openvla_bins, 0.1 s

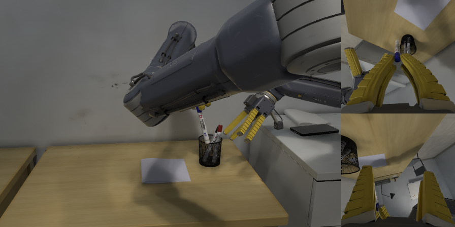R 203 78 1041, -65 75 -12, 14 -3 -99, 110. L 104 -24 1099, 30 90 33, -61 -9 79, 11. Camera 1275, 0 -96 -29

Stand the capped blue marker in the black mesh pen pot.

140 126 126 128 128 128 255 136 123 135 132 124 138 1
